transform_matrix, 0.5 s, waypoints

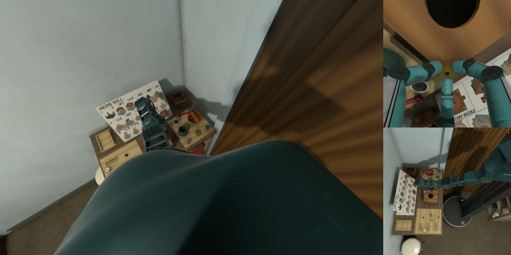R 524 -71 911, 5 -1 -100, 94 35 5, 18, tips 0 -17 151, 14 8 151, -16 9 151. Base. Camera 83 -33 1702, 38 -25 -89, -55 -84 0
matrix: -0.344 0.937 0.053 0.524 0.938 0.345 -0.014 -0.071 -0.032 0.045 -0.998 0.911; gripper: 0.018; thumb: 0.000 -0.017 0.151; index: 0.014 0.008 0.151; middle: -0.016 0.009 0.151
base: 0.000 0.000 0.000

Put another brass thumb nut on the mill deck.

matrix: 0.686 0.725 0.057 0.524 0.726 -0.687 -0.010 -0.074 0.032 0.048 -0.998 0.910; gripper: 0.003; thumb: 0.000 0.003 0.140; index: -0.011 -0.007 0.133; middle: 0.010 -0.005 0.134
